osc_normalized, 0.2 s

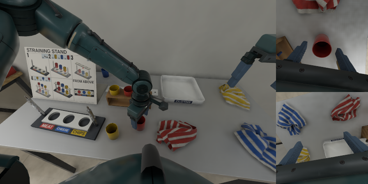R 375 -300 295, 0 0 -100, 0 100 0, 110. L 370 23 69, 0 0 -100, -86 50 0, 76. Base. Head 6 43. Camera 112 8 478, 73 7 -68, 10 -100 0

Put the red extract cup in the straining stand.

[0.000, 0.000, 0.000, 0.000, 0.000, 0.000, -1.00, -0.001, -0.001, -0.086, 0.000, 0.000, 0.000, -0.38, 0.000, 0.000, 0.000, 0.000, 0.000]
